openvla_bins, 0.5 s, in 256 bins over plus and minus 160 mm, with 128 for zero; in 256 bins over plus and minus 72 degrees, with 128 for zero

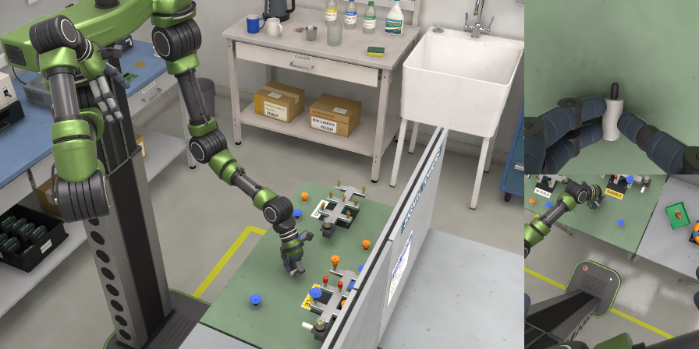R -347 -184 1384, 42 69 59, 1 64 -77, 126, tips 0 -75 146, 12 74 147, -12 74 147. L 109 322 1911, 10 77 63, 51 51 -70, 8, tips 0 13 144, 12 -12 146, -12 -13 146. Base. Camera 2285, -3 -80 -61

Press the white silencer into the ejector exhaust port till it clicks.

128 128 128 128 128 128 255 128 128 128 128 128 128 128 128 128 130 108 124 130 135 133 0 128 128 128 128 129 128 128 128 128 128 128 128
